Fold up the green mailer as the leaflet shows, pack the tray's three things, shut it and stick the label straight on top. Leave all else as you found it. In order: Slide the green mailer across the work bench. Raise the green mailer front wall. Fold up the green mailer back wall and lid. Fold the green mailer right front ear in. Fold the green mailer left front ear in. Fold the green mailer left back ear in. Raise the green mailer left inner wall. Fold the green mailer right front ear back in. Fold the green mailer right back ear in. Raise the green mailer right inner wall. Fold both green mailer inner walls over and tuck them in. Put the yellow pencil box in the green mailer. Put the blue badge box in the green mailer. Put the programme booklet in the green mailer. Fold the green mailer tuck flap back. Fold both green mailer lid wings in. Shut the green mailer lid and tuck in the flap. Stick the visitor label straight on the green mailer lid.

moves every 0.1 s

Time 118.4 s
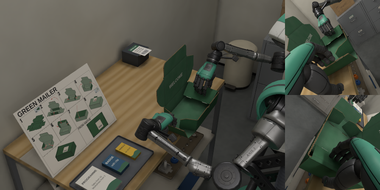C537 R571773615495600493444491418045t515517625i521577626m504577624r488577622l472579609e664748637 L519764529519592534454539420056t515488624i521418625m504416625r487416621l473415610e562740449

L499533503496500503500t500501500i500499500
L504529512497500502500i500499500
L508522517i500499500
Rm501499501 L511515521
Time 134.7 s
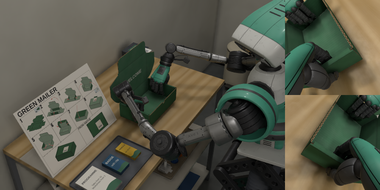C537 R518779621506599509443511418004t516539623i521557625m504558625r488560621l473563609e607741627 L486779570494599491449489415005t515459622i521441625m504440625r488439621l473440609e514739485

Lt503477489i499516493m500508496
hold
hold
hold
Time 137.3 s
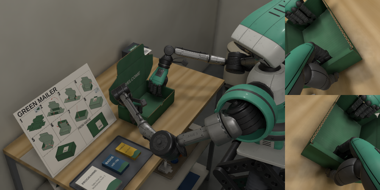C537 R516783622506599509443510418008t516536623i521559625m504560625r488561621l473564609e606742626 L484783571495599491449489415008t515462623i520439625m504438625r487438621l473439609e515740486

Rt500497500i500503500m500503500r500504500l500504500 Lt500503500i500497500m500497500r500496500l500496500
Rt500492501i500508500m500508500r500507500l500507500 Lt500510501i500493500m500493500r500494500l500493500
Rt500492501m500507500l499505500 Lt500510501l500493500
Rt500493501m500504500r500503501 Li501497500m500496501
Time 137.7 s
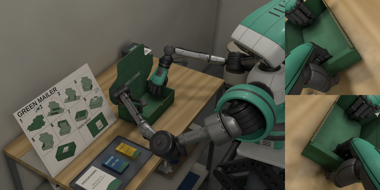C537 R516783622506599509443510418022t515530624i521566625m504567625r488567621l473570609e606742627 L484783571495599491449489415022t515469624i520432625m503432625r487432622l473432609e515740486

Lt500504501m500500501
hold
Lt501502500
R500487499499500501500t500497500i500502500m500502500r500503500l500502500 L501488499501500499500t501503500i500498500m501498500r500498500l500498500
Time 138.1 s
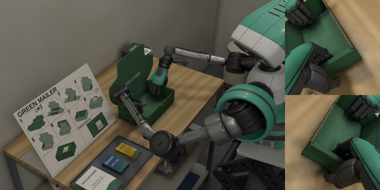C537 R516782622506599508443510418027t515526624i521568625m504568625r488568622l472571609e606742627 L484782571495599491449489415027t515474624i521432625m504432625r487431622l473430609e515740486

R500469499498500502500t500499500i500500501m500501500r500501500l500500501 L501470498503500498500t500501500i500500501m501500500r501500500l500500501
R502457500497500502500t500495500i500504500m500504500r500504500l500504500 L500458497504500498500t500504500i500496500m500496500r500496500l500496500
R504456501496501503500 L499457494504500498500
R512463507495504503500 L493466484503500498500l500497500
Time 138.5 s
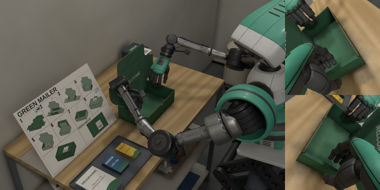C537 R517765622501600504442504419035t515522624i521572625m504572625r488572622l472575609e606738629 L484766569497600497449496414035t515478624i521429625m504428626r487428622l473426609e513737484

R523472517495508504500 L482478469502501498500t500501500i500499500m500500499r500501500l500499500
R532479523494512505500 L477489457502502498500t500501500i500499500m500499500r500499500l500499500
R536482527494514505500 L479496450502502498500r500499500
R538483528494514505500 L488501446t500506500i500494500m500494500r500493500l500494500
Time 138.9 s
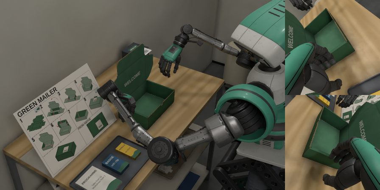C537 R530756632494600496429493430036t515521624i521572625m504572625r488572622l472575609e621739634 L475762550499600500447500415037t515479624i521427625m504427625r487427622l473425609e512735473

R538484527494514505500 L498505444500501499500t500503500i500496500m500496500r500496500l500497500
R529488520496510504500 L506509444t500506500i500495500m500495500r500495500l500495500
R513495509498505502500 L511511443500500499500t500509500i500492500m500492500r500492500l500495500
R502499501 L510509457t500511500i500491500m500490500r500491500l500490500
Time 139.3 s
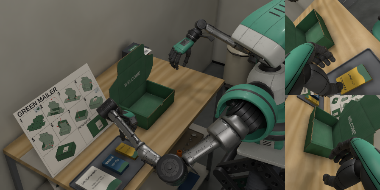C537 R540752638488599492421485440036t515521624i521572625m504572625r488572622l472575609e636739636 L478765526499600501447500415053t515487624i521419625m504419625r487418622l473418609e518735453

L504504480r500493500
hold
L500500502m500499500
Li500499500
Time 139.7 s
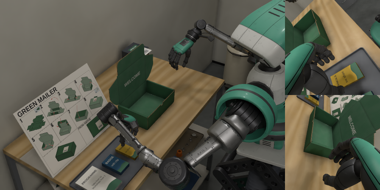C537 R540753638489599492421486440036t515521624i521572625m504572625r488572622l472575609e636739636 L479766524500600500446500416064t515493624i521414625m504413625r487413622l473411609e520734448

hold
hold
hold
hold
